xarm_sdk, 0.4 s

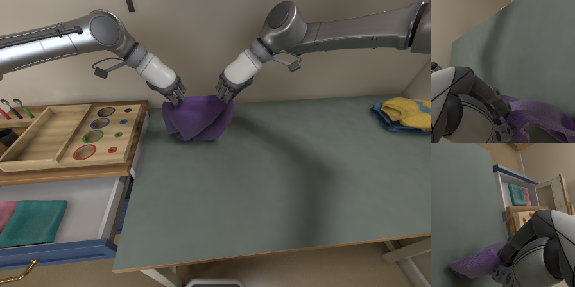R 642 -44 994, 43 21 -88, -61 79 -11, 0, tips 19 50 131, 23 61 136, 7 60 134, -11 55 131. L 641 137 988, 50 -12 -86, 49 85 16, 0, tips 18 -49 131, 27 -64 136, 6 -62 135, -11 -56 131. Base. Head 0 46. Camera 136 0 1307, 69 0 -72, 0 -100 0
right.set_servo_cartesian([641.5, -43.9, 993.8, -172.9, 27.6, -138.9])
right.set_gripper_position(0)
right.move_thumb(18.7, 50.0, 131.5)
right.move_index(23.5, 61.2, 135.7)
right.move_middle(6.7, 59.8, 134.5)
right.move_ring(-11.2, 54.9, 131.3)
left.set_servo_cartesian([641.2, 137.1, 987.8, 169.3, 29.0, 144.8])
left.set_gripper_position(0)
left.move_thumb(18.5, -48.6, 131.5)
left.move_index(27.3, -63.5, 136.2)
left.move_middle(6.2, -61.8, 135.2)
left.move_ring(-11.4, -55.8, 131.2)
base.move(0.0, 0.0, 0.0)
head.move(0.1, 45.9)

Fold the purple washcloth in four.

right.set_servo_cartesian([640.2, -45.1, 992.8, -172.6, 27.2, -138.7])
right.move_thumb(21.7, 79.0, 114.5)
right.move_index(21.2, 37.8, 124.7)
right.move_middle(6.1, 49.6, 129.3)
left.set_servo_cartesian([639.7, 136.0, 987.2, 169.2, 29.0, 144.3])
left.set_gripper_position(4)
left.move_thumb(21.4, -77.0, 115.4)
left.move_index(21.7, -39.6, 125.6)
left.move_middle(5.8, -50.7, 129.5)
left.move_ring(-11.5, -55.7, 131.2)
base.move(-0.2, 0.1, 0.0)
